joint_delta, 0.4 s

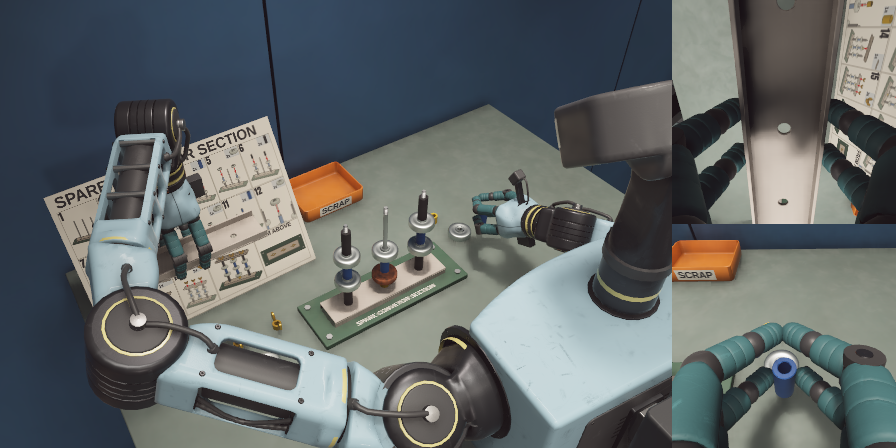R joints 3 52 -31 133 -6 -56 149, 511 -203 112, 90 8 -43, 9 -100 0, 0, tips 19 -7 130, 19 6 130, -19 15 131, -19 -15 131. L joints 126 60 -114 86 -73 98 29, 495 363 276, 0 0 -100, 100 9 0, 50, tips 18 33 131, 19 -33 131, -19 -33 131, -19 33 131. Torso joints 724. Base. Camera -214 439 941, 67 -30 -68, -44 -90 -4

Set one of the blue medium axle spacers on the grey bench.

R400447539413414618503500t500502499i500497498m500496498r500505498 L501500500500500501501485t500481496i500530490m499531489r499470491 B500500500
